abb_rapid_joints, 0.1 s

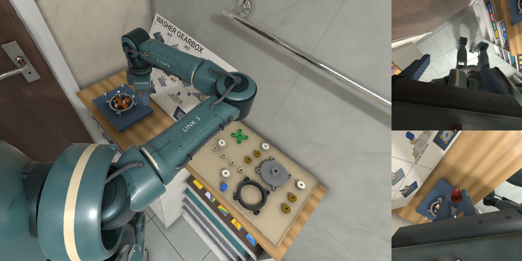R joints 99 51 -98 106 -85 88 -43, 448 -225 139, -1 0 -100, -99 -13 1, 22. L joints 166 54 -110 109 -33 116 -119, 241 243 453, 0 0 -100, 0 -100 0, 110. Torso joints 372. Base. Camera -56 -344 679, 57 -7 -82, -2 -100 8
T_ROB_R: MoveAbsJ [99.1,50.8,-97.8,105.8,-84.6,88.1,-42.9], vmax, fine, tool0;
T_ROB_R: g_MoveTo 21.7;
T_ROB_L: MoveAbsJ [166.3,53.9,-109.9,109.3,-33.0,115.5,-118.9], vmax, fine, tool0;
T_ROB_L: g_MoveTo 110.0;
Set_torso [371.6];
Set_base [0.0,0.0,0.0];

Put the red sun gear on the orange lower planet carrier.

T_ROB_R: MoveAbsJ [99.3,40.3,-98.2,97.3,-82.8,86.9,-37.2], vmax, fine, tool0;
T_ROB_R: g_MoveTo 10.2;
